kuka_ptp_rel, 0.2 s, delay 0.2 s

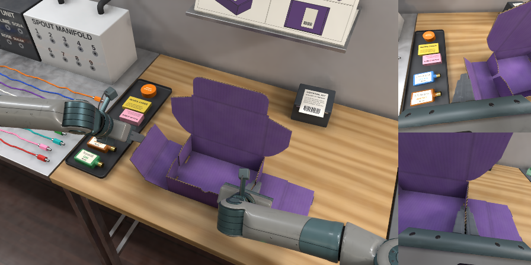R joints 96 33 -105 126 -146 82 -80, 669 -108 880, 79 3 -61, 4 -100 0, 3. L joints 121 55 -117 123 73 -57 74, 639 254 945, 57 -16 -81, -5 -99 16, 0. Torso joints 565. Base. Camera 58 -248 1785, 60 31 -74, 44 -90 -2

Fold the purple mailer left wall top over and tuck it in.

R: PTP_REL {A1 -0.05, A2 -0.02, A3 -0.03, A4 0.01, A5 -0.08, A6 0.03, A7 0.04}
R: GRIP(0.0)
L: PTP_REL {A1 0.35, A2 -4.53, A3 0.10, A4 0.15, A5 -4.82, A6 -1.40, A7 6.75}
L: GRIP(24.0)
